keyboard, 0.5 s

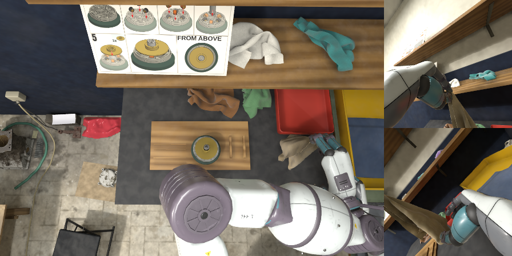R 520 1046 75, -86 16 49, 50 -1 87, 49, tips 21 23 153, 30 93 154, 6 93 154. L 370 768 160, -6 68 73, 36 70 -62, 0, tips 21 -53 151, 30 -69 154, 6 -67 152. Base. Camera 1209, 0 97 26, 100 0 0

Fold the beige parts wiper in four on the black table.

R> r1 x1
